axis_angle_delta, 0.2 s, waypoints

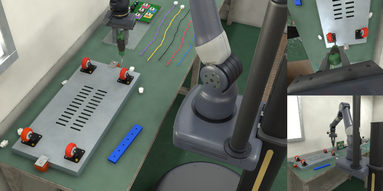R 483 -115 185, 0 0 -100, 99 15 0, 31. Base. Camera -57 944 1049, 27 -66 -70, -92 -39 0

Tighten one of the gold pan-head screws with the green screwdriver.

position: -0.2 -0.1 0.0; rotation: 0.00 0.00 1.00 52.3; gripper: 2.1
base: 0.0 0.0 0.0
